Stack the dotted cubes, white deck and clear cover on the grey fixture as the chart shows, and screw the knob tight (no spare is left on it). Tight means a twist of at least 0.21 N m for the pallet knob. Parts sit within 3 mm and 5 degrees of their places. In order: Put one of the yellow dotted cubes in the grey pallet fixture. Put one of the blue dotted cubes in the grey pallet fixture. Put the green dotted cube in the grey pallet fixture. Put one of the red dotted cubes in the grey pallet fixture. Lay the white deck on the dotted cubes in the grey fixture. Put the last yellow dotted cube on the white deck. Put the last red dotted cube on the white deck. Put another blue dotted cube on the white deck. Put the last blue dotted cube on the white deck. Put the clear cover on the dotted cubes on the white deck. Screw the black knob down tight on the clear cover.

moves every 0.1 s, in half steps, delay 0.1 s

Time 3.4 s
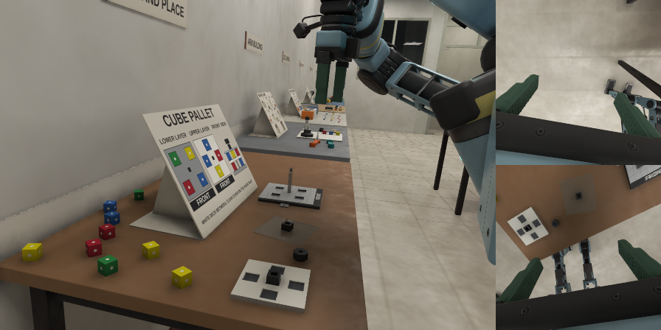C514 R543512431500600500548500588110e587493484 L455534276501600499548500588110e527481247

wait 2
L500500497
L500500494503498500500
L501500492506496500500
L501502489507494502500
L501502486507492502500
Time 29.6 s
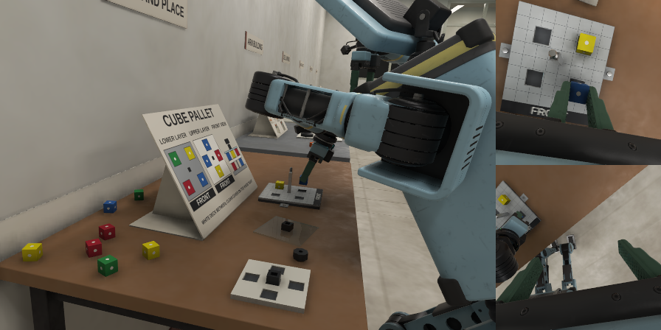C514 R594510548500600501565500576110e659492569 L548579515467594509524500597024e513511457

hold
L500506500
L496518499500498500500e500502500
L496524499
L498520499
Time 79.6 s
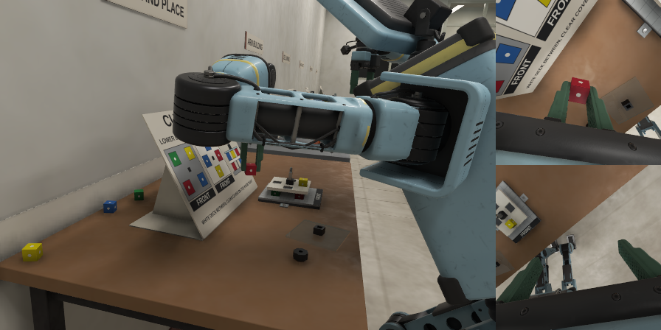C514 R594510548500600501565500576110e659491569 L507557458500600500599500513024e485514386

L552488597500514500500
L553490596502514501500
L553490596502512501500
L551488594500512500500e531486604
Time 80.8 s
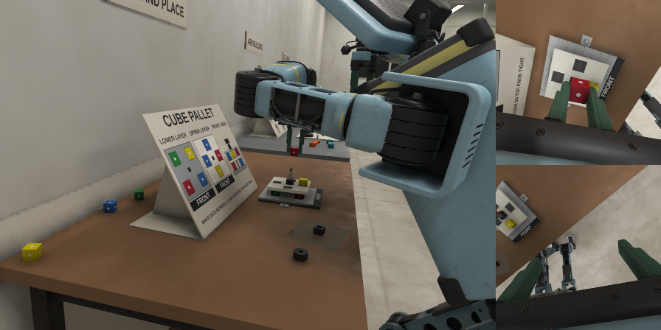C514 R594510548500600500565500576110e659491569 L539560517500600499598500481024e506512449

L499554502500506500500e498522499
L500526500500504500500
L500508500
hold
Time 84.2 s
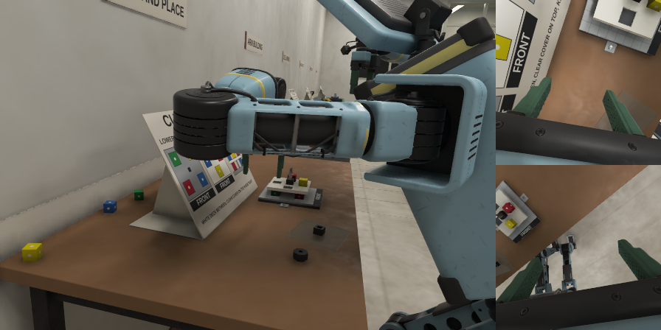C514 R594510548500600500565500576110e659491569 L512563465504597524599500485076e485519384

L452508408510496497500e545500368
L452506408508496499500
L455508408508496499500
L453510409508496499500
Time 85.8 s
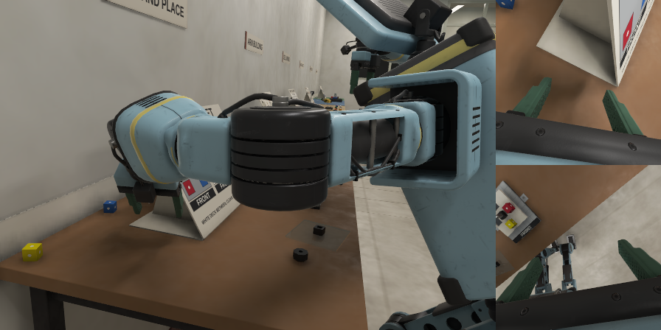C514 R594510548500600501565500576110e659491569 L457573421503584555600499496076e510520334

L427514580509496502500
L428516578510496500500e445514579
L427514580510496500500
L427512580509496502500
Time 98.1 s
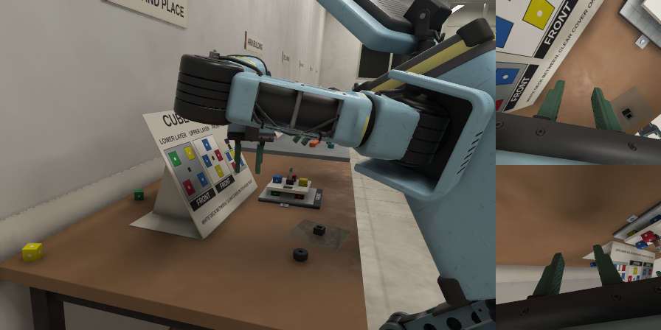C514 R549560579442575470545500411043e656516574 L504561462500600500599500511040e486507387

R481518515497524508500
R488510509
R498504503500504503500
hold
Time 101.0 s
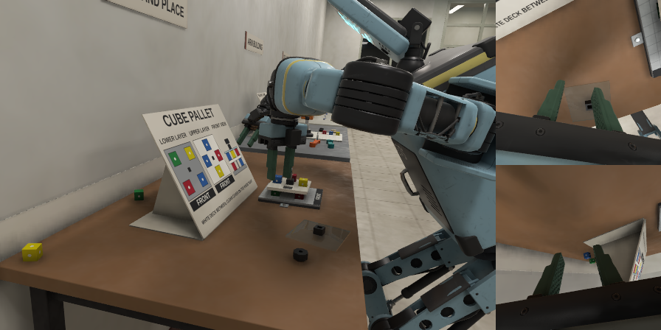C514 R497563577456572446577500437043e595518629 L524561453500600500579500562040e548507380

B505465545
B505467543
B505469540
B504470538
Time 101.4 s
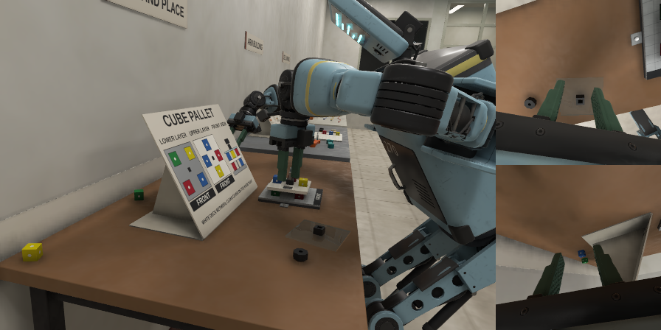C514 R485563571464572440586500448043e575518637 L530561453500600500569500572040e564507384

B504472536
B504474533
B503477529
B503480526
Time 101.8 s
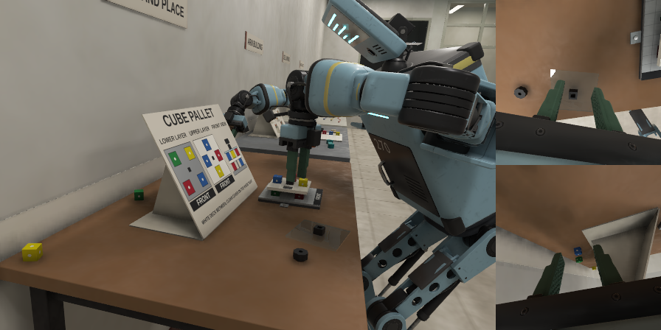C514 R476563566471572437591500458043e559518641 L534561453500600500561500580040e576507388

B502483523
B502486519
B502488515
B501491510
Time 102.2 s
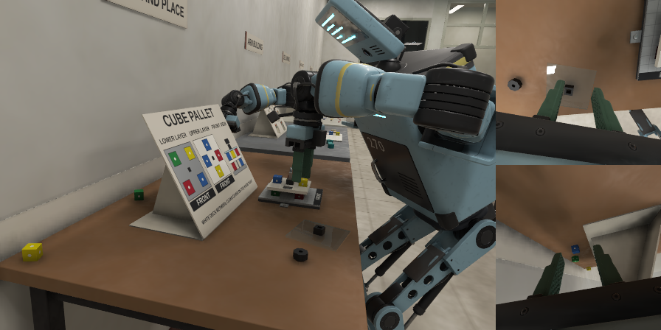C514 R471563562475572435594500465043e548518643 L537561453500600500555500584040e583507392

B500495506
hold
hold
hold
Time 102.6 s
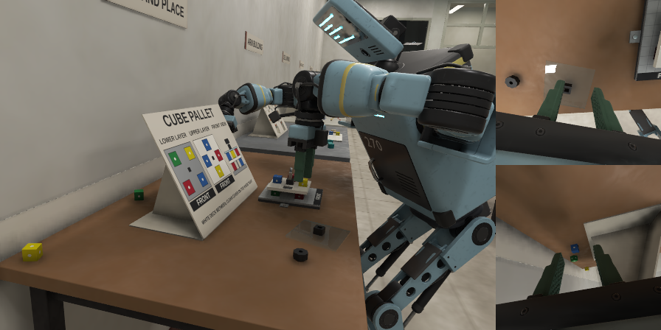C514 R470563561477572434594500467043e545518643 L538561453500600500553500585040e585507393

hold
hold
hold
hold
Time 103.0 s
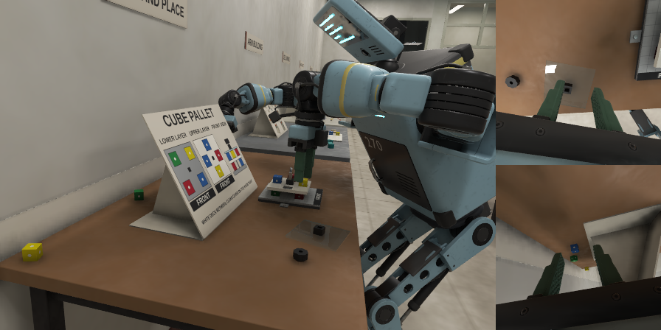C514 R470563560477572434594500467043e545518643 L538561453500600500553500585040e585507393

R486506482
R467514463500498500500
R451522441
R439528427500498500500
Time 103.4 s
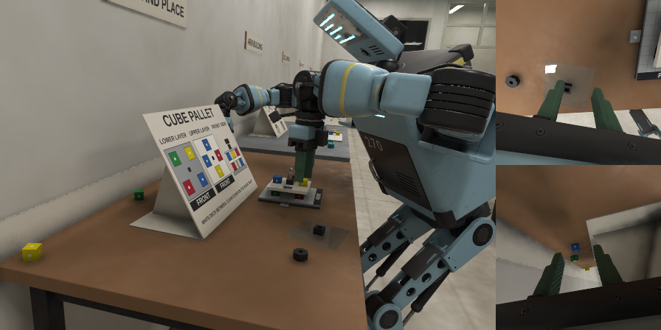C514 R465565555477572434595500467043e541519639 L538561453500600500553500585040e585507393

R438530419500496500500
R444528417
R452524419
R460522421
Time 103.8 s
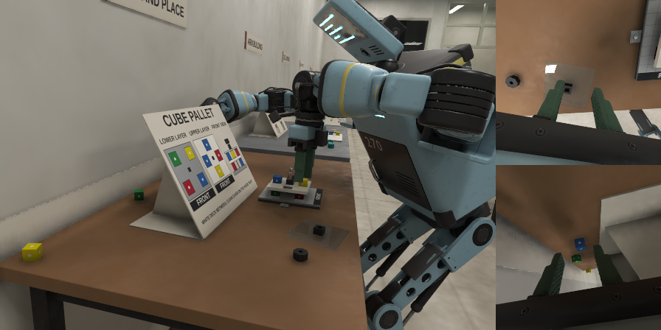C514 R452572537480572433595499470043e529524620 L538561453500600500553500585040e585507393

R468522421
R474518420
R481516434502500502500
R485512454
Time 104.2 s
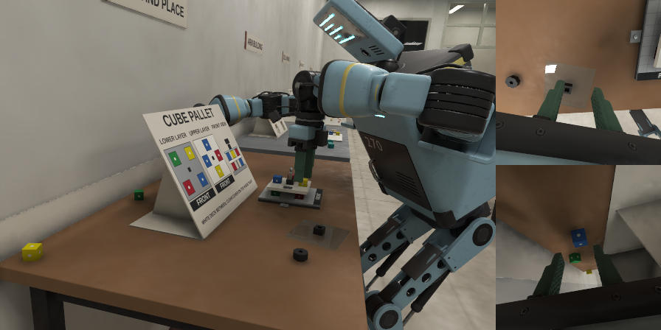C514 R446576520480572433595499470043e523528600 L538561453500600500553500585040e585507393

R492504478
R498500494
hold
R500500500
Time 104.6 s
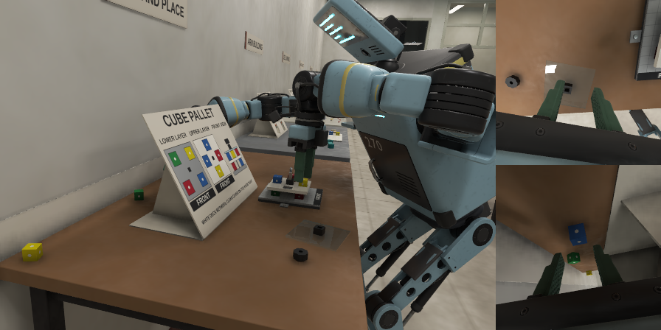C514 R445577516479572434595500470043e522529592 L538561453500600500553500585040e585507393

R500502498
R500518490500502500500
R500534484500504500500
R498538482
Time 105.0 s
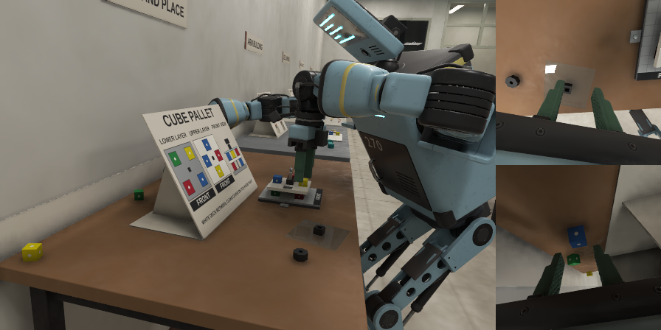C514 R445580514478572434595500469043e522529591 L538561453500600500553500585040e585507393

R496532484
R498518490
R500506496
hold
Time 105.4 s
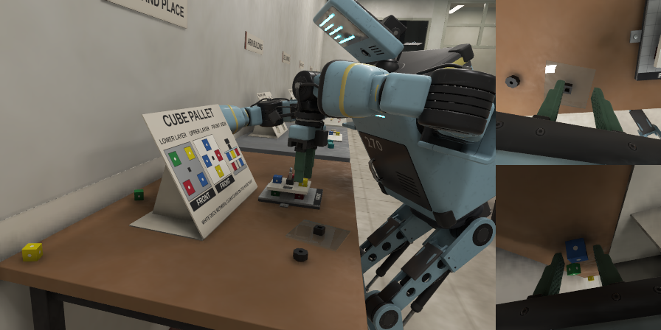C514 R444585511478572434595500468043e523533586 L538561453500600500553500585040e585507393

R500500500500500500460
R500500500500500500460
R500500500500500500465
hold
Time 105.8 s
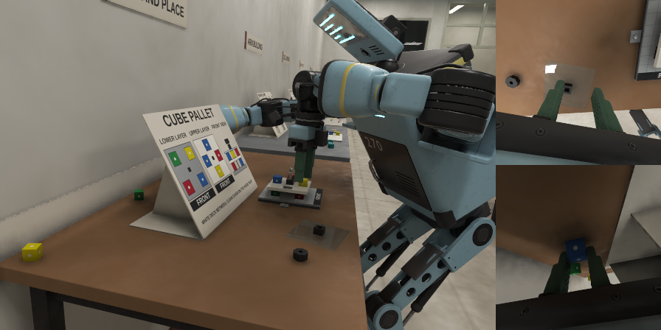C514 R444585511478572434595500468024e523533586 L538561453500600500553500585040e585507393

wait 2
R500476500
R502454506
R515444534e497460560
R527448561498498500500e504458594
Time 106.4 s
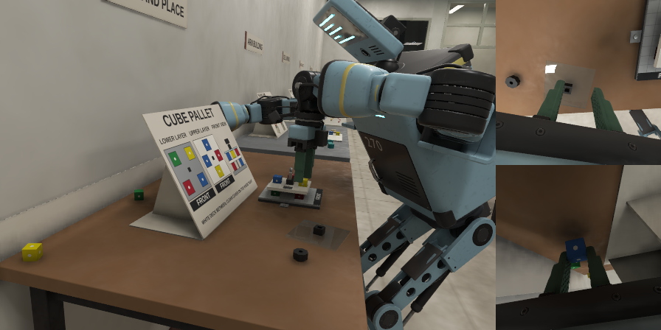C514 R444580512478572434595500468024e522530588 L538561453500600500553500585040e585507393

R536458583
R542472591500498498500
R548478591
R556478585500496498500
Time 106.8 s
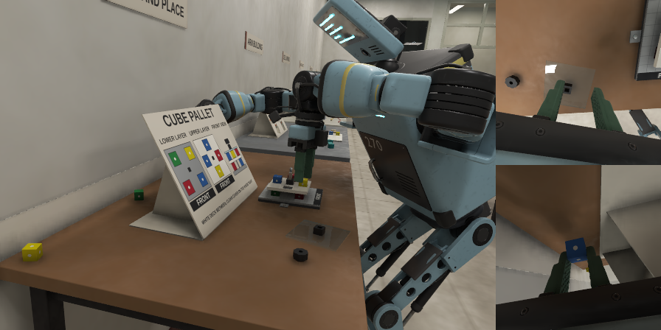C514 R451571528478572434595500468024e526523611 L538561453500600500553500585040e585507393

R569478571
R581476556
R595478536500498500500
R600480516
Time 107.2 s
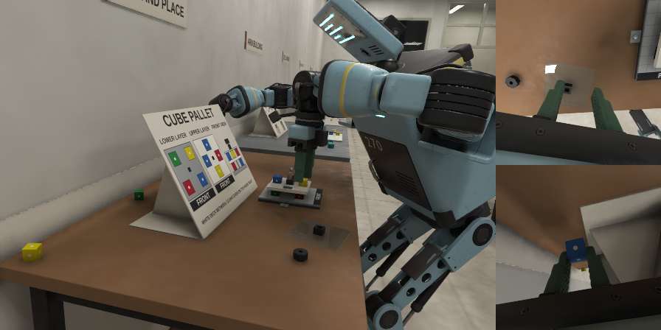C514 R466566544479572434595500470024e536519632 L538561453500600500553500585040e585507393

R604484500500498498500e545482553
R604484492e541480543
R604484484500498498500e533484531
R602484474e524486524
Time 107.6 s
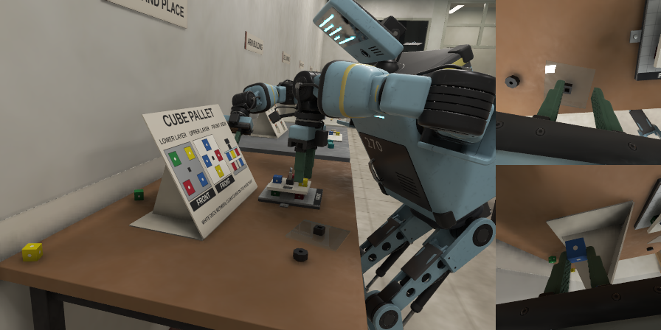C514 R488562546479572434595500470024e546515645 L538561453500600500553500585040e585507393

R595490458500496498500e508488508
R587488444
R577492431
R565494421500498500500
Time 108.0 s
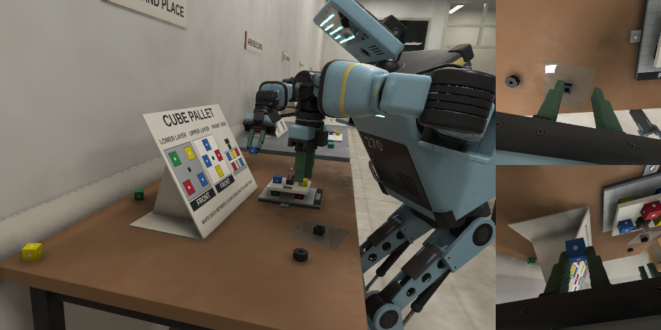C514 R509559537481572433596500472024e548512646 L538561453500600500553500585040e585507393

R554496413e445484431
R550496409500498500500e443480421
R548496407e444484413
R546498409
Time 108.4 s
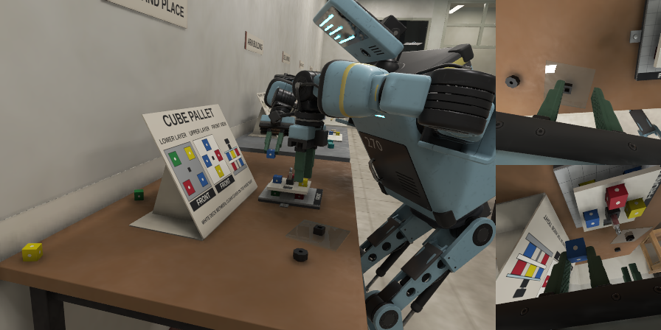C514 R522558518481572433596500473024e537508632 L538561453500600500553500585040e585507393

R542512417
R537528427500498500500
R523538458
R510538486e492526478
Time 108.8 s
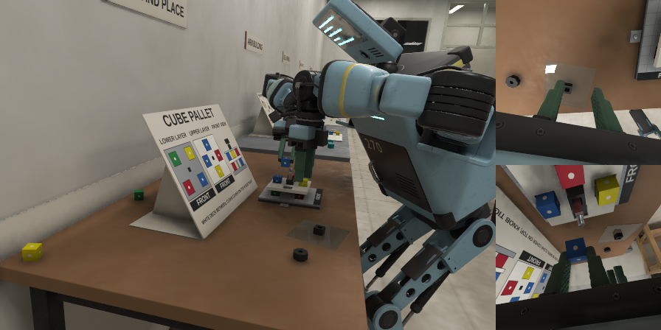C514 R532561500482572433597500474024e526510612 L538561453500600500553500585040e585508393

R502524500e498514498
Re500504502
hold
R500500500
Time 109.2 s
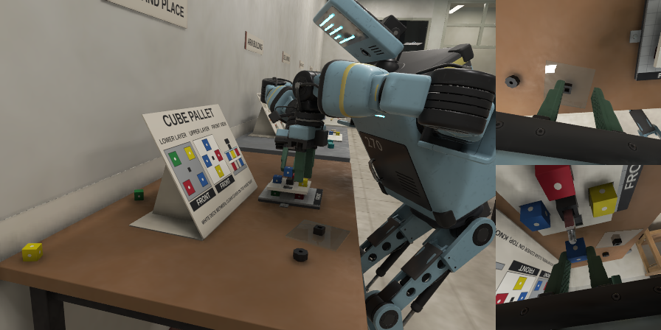C514 R533566498482572433597500474024e525513609 L538561453500600500553500585040e585507393

R500502500
R500514498
R502526498
R502532498
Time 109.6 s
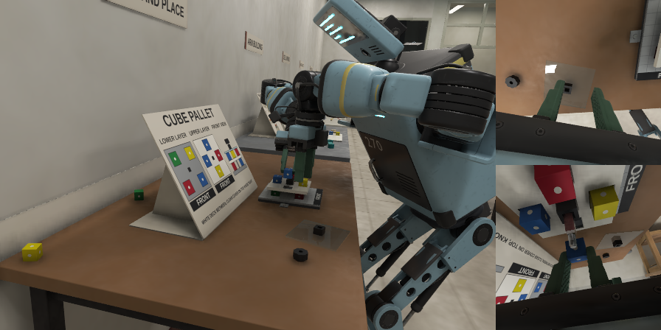C514 R533568497482572433597500474024e525515609 L538561453500600500553500585040e585507393

R502530498
R502524498
R502518500e500510496
R500514500e500506496
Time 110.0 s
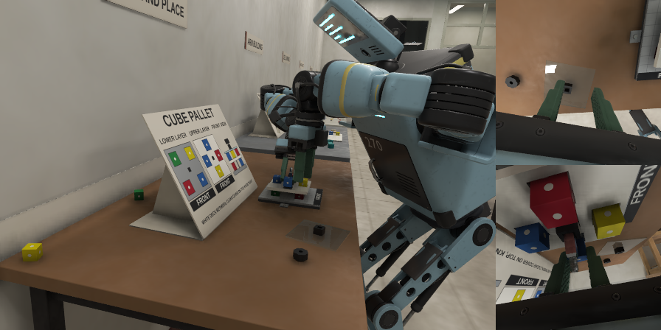C514 R534574497482572433597500474024e525520608 L538561453500600500553500585040e585507393

R500512500e500508498
R500510500e500506500
R500510500500500500514
R500504500500500500510
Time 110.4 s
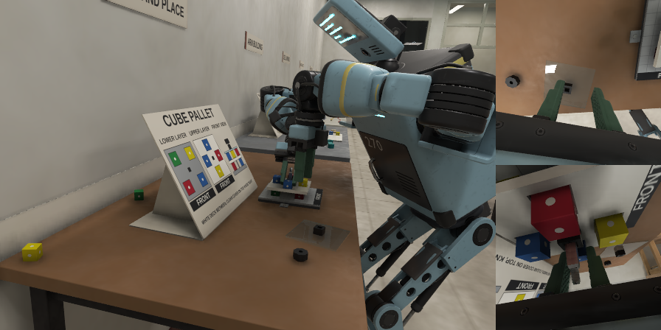C514 R534576497482572433597500474025e525521608 L538561453500600500553500585040e585507393

hold
hold
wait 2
R500478500 L508512492
R500452500 L516526484500498500500
